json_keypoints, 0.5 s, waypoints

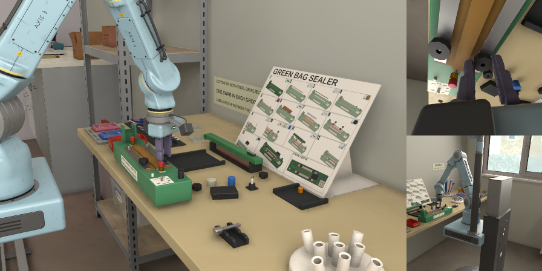R 433 -59 81, 0 0 -100, 84 55 0, 23. Base. Camera 79 -977 417, 44 85 -28, 89 -46 0
{"arm": {"points": [433.5, -59.1, 201.1, 415.2, -70.8, 81.2, 450.9, -47.6, 81.1]}, "base": [0.0, 0.0, 0.000]}

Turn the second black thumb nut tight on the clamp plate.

{"arm": {"points": [432.8, -46.7, 200.0, 424.4, -40.9, 80.1, 441.1, -51.8, 80.0]}}
